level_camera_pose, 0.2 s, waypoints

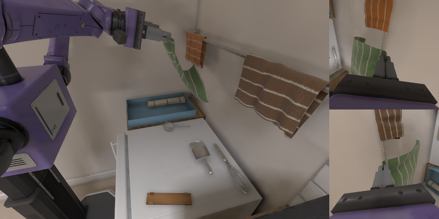R 2 78 503, 94 26 22, -25 97 -6, 3. L -39 77 690, 95 25 21, 25 -97 5, 6. Base. Camera 644, -1 57 82, 100 2 0
R501519376594526522475597494003 L490519422595525521525403505006 B500500500

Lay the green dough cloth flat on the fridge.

R498529374592533521468595493003 L488529421592533520532406507004
